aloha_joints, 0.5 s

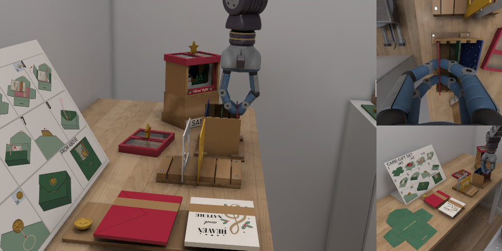R joints 47 32 104 0 45 -47, 670 -400 110, 0 0 -100, 100 1 0, 0, tips 18 -7 146, 18 7 147, -18 7 146, -18 -7 146. Torso joints 380. Camera 686 608 383, 9 -95 -31, -99 -11 4
[0.813, 0.554, 1.807, -0.001, 0.783, -0.821, 0.00, 0.018, -0.007, 0.146, 0.018, 0.007, 0.147, -0.018, 0.007, 0.146, -0.018, -0.007, 0.146, 0.380]

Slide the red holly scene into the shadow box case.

[0.813, 0.553, 1.807, -0.002, 0.782, -0.820, 0.04, 0.018, -0.010, 0.146, 0.018, 0.010, 0.147, -0.018, 0.011, 0.146, -0.018, -0.011, 0.146, 0.380]
